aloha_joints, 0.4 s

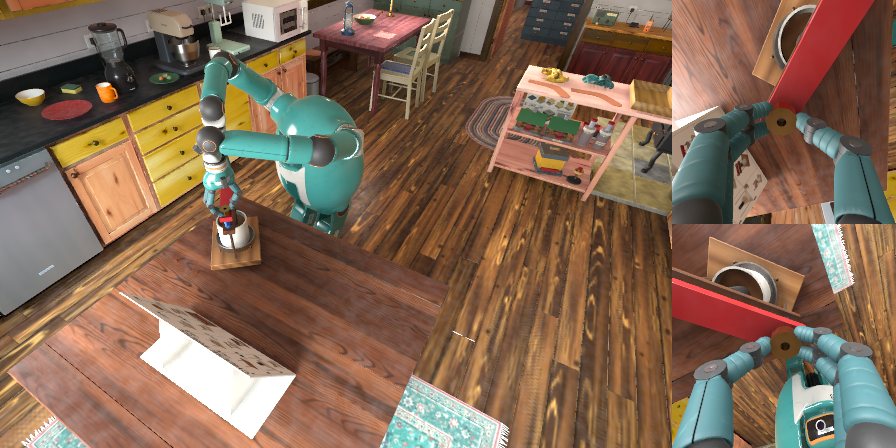R joints 141 24 -114 67 147 -80 153, 448 59 1168, 0 1 -100, -16 -99 -1, 22, tips 0 -20 145, 12 18 146, -12 19 146. L joints 114 54 -84 65 -69 101 -152, 544 216 1167, 0 -1 -100, -99 12 0, 22, tips 0 19 145, 12 -20 146, -12 -20 146. Torso joints 487. Base. Camera 918 1054 1898, -53 -52 -67, -72 70 3
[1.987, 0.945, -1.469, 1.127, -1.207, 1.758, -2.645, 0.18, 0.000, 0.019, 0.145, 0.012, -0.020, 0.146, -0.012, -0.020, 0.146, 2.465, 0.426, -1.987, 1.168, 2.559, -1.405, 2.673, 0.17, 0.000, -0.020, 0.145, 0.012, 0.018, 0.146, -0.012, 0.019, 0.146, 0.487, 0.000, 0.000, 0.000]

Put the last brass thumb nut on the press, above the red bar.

[1.989, 0.947, -1.466, 1.128, -1.205, 1.764, -2.644, 0.06, 0.000, -0.012, 0.129, 0.012, 0.005, 0.135, -0.012, 0.006, 0.135, 2.466, 0.428, -1.983, 1.165, 2.559, -1.407, 2.671, 0.06, 0.000, 0.011, 0.128, 0.012, -0.007, 0.134, -0.012, -0.008, 0.134, 0.487, 0.000, 0.000, 0.000]
